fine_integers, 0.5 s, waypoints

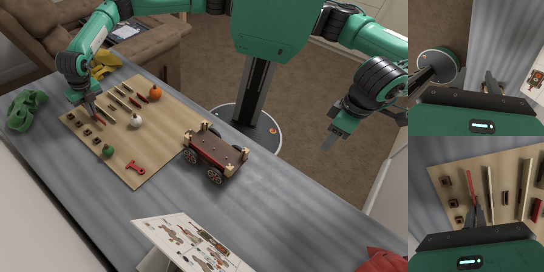R 648 -535 48, 1 1 -100, -94 35 -1, 4. L 620 264 230, 1 -2 -100, 93 -37 1, 46. Camera 1125 46 724, -61 -17 -78, -34 94 6
64806,-53522,4849,-17808,25752,1,387,62009,26358,22985,25831,17546,-81,4559

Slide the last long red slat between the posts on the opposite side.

64391,-48716,13482,-17814,25763,16,0,61968,26393,23002,25818,17533,-97,4559
